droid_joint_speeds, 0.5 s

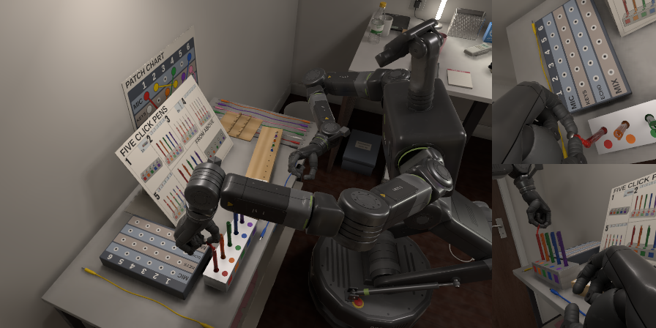R joints 80 34 -98 135 -23 -46 137, 375 112 855, 3 89 -45, 86 20 46, 4, tips 17 33 106, 18 61 108, 6 43 74, -10 40 66, -21 39 60. L joints 132 47 -116 54 106 -86 3, 596 444 948, -42 2 -91, -91 -1 42, 0, tips 18 -36 106, 19 -54 108, 7 -44 65, -10 -41 58, -21 -41 53. Torso joints 146. Base. Camera 442 915 1695, 10 -71 -70, -99 -14 0

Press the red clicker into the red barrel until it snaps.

[0.00, 0.00, 0.00, 0.00, 0.00, 0.00, 0.00, 0.96, 0.000, 0.000, 0.000, 0.000, 0.000, 0.000, 0.000, 0.000, 0.000, 0.000, 0.000, 0.000, 0.000, 0.000, 0.000, -0.01, -0.06, 0.03, -0.11, 0.01, -0.05, -0.06, 0.99, 0.000, 0.000, 0.000, 0.000, 0.000, 0.000, 0.000, 0.000, 0.000, 0.000, 0.000, 0.000, 0.000, 0.000, 0.000, 0.000, 0.000, 0.000, 0.000]
